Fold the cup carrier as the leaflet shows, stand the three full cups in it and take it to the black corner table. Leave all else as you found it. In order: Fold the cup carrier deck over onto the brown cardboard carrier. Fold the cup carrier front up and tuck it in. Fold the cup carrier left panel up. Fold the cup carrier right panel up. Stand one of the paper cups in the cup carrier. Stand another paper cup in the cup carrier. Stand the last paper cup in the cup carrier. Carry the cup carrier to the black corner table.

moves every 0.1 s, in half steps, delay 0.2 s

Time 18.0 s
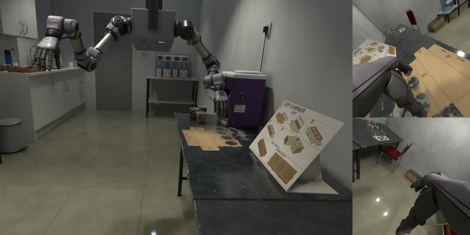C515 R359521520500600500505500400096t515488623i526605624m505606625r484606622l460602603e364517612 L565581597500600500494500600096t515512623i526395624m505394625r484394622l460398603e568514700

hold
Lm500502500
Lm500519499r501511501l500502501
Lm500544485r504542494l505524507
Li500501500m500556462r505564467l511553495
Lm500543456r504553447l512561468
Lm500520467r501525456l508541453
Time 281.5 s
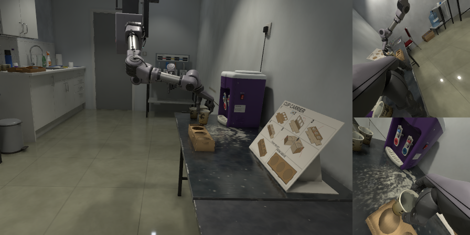C515 R542576575500600500589500545051t515516624i524582625m505583625r488543555l472541551e444513562 L488570715501599486492514599071t515512623i526395625m505456574r489460566l473463559e416550754

R492498392498510499500
R490500395498508499500
R493500402500508500500
R496502416499508502500
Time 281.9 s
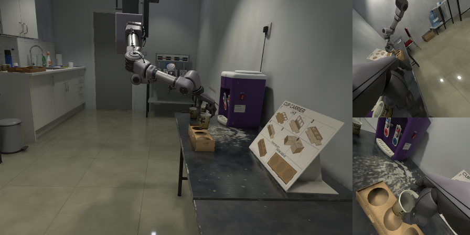C515 R540576553500600500592500539051t515516624i524581625m505582625r488543555l472541551e445509559 L488570715501599486492514599071t515512623i526395625m505456574r489460566l473463559e416550754

R495506432497506501500
R495510449497504501500t501510499i500494500m500496500
R497512465
R499508480500502500500
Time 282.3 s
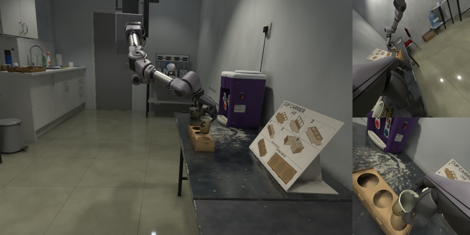C515 R539577538500600500594500535051t515516624i524581625m505582625r488543555l472541551e449509560 L488570715501599486492514599071t515512623i526395625m505456574r489460566l473463559e416550754

R501504491
hold
hold
hold
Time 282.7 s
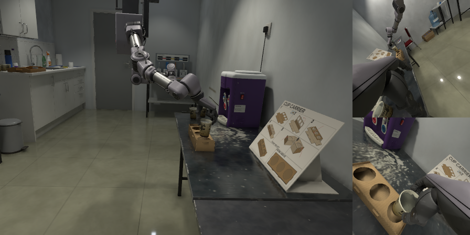C515 R538579533500600500594500534051t515515624i524581626m505582625r488543555l472541551e453510562 L488570715501599486492514599071t515512623i526395625m505456574r489460566l473463559e416550754

hold
hold
hold
hold
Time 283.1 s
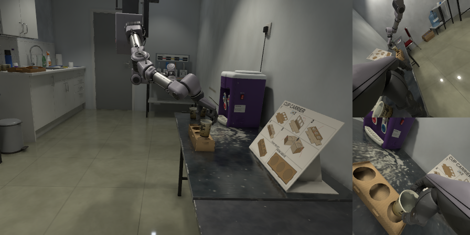C515 R538579533500600500594500534051t515515624i524581626m505582626r488543555l472541551e453510562 L488570715501599486492514599071t515512623i526395625m505456574r489460566l473463559e416550754

hold
hold
hold
hold
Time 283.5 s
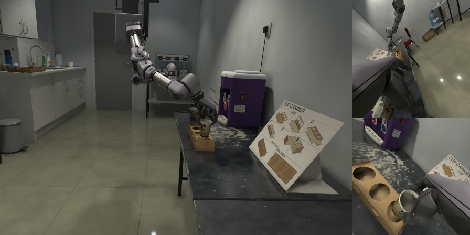C515 R538579533500600500594500534052t515515624i524581626m505582625r488543555l472541551e453510562 L488570715501599486492514599071t515512623i526395625m505456574r489460566l473463559e416550754

hold
hold
hold
hold
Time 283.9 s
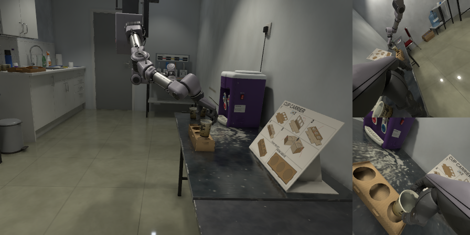C515 R538579533500600500594500534052t515515624i524581626m505582625r488543555l472541551e453510562 L488570715501599486492514599071t515512623i526395625m505456574r489460566l473463559e416550754

hold
R499502497
R499508497
R500520500
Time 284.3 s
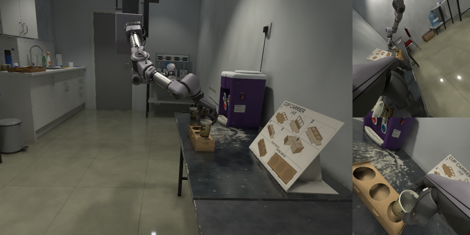C515 R538579533500600500594500534052t515515624i524581626m505582626r488543555l472541551e453510562 L488570715501599486492514599071t515512623i526395625m505456574r489460566l473463559e416550754

R499530502
R498542499500502500500
R498550499
R498548499
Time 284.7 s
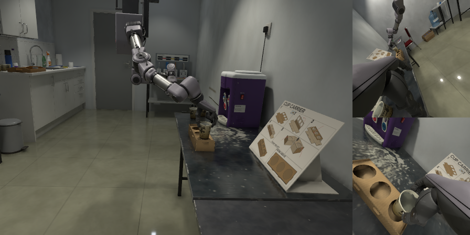C515 R538583532500600500594500534052t515515624i524581626m505582626r488543555l472541551e454512563 L488570715501599486492514599071t515512623i526395625m505456574r489460566l473463559e416550754

R500540500
R500524500
R500512500
R498506499
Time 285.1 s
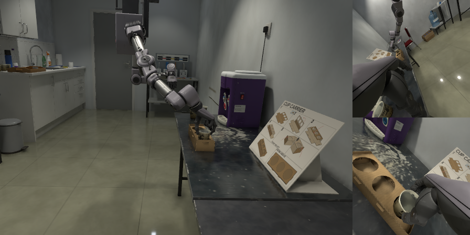C515 R538593532500600501594500533052t515515624i524581626m505582626r488543555l472541551e462515569 L488570715501599486492514599071t515512623i526395625m505456574r489460566l473463559e416550754

hold
hold
hold
hold
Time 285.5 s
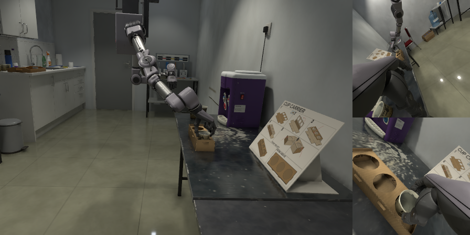C515 R537594532500600500594500533052t515515624i524581626m505582626r488543555l472541551e462515569 L488570715501599486492514599071t515512623i526395625m505456574r489460566l473463559e416550754

hold
hold
hold
hold
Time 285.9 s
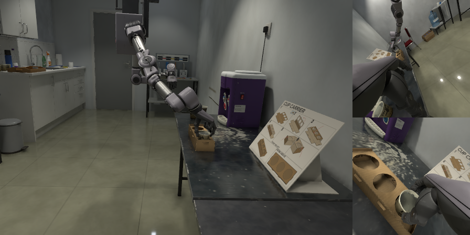C515 R537594532500600500594500533052t515515624i524581626m505582626r488543555l472541551e462515569 L488570715501599486492514599071t515512623i526395625m505456574r489460566l473463559e416550754

hold
hold
hold
hold
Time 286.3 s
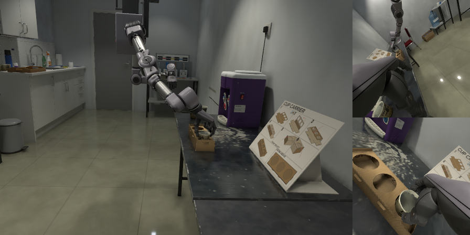C515 R537594532500600500594500533052t515515624i524581626m505582626r488543555l472541551e462515569 L488570715501599486492514599071t515512623i526395625m505456574r489460566l473463559e416550754

Rm500496499
Rt500505501i500498501m500499500r500499502l500499501
Rt500490502i501510502m500511501r500499505l501498505
Rt500478500i502520500m500521500r500496507l500499506
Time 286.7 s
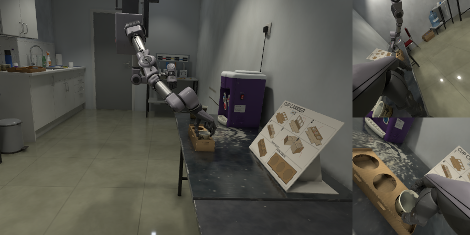C515 R537594532500600500594500533052t515515624i524582626m505582625r488543555l472541551e462515569 L488570715501599486492514599071t515512623i526395625m505456574r489460566l473463559e416550754

Rt500473497i502522497m500522499r500499506l501498507
Rr500499506
Rl500499503
Rt500497499m500502500
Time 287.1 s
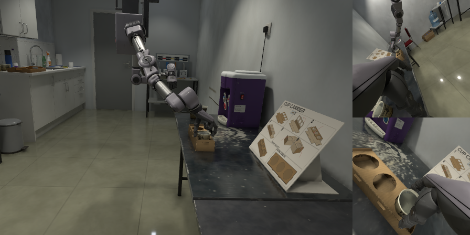C515 R537594532500600500594500533094t515493624i526602626m505603626r489540562l473538558e462515569 L488570715501599486492514599071t515512623i526395625m505456574r489460566l473463559e416550754

hold
hold
hold
hold
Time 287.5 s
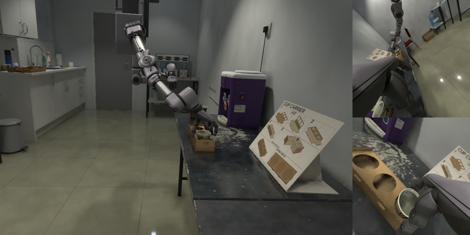C515 R537594532500600500594500533096t515488623i526602626m505607625r489540566l473538559e462515569 L488570715501599486492514599071t515512623i526395625m505456574r489460566l473463559e416550754

hold
R500498500
R500496500
R501494498
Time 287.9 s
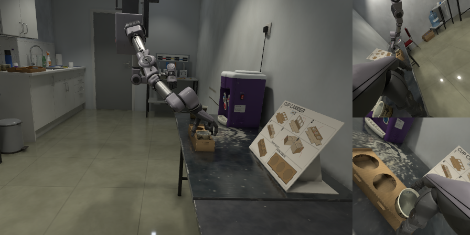C515 R537594532500600500594500533096t515488623i526602626m505607625r489540566l473538559e462515569 L488570715501599486492514599071t515512623i526395625m505456574r489460566l473463559e416550754

R501494498
R500494500
R499496502
R498494499
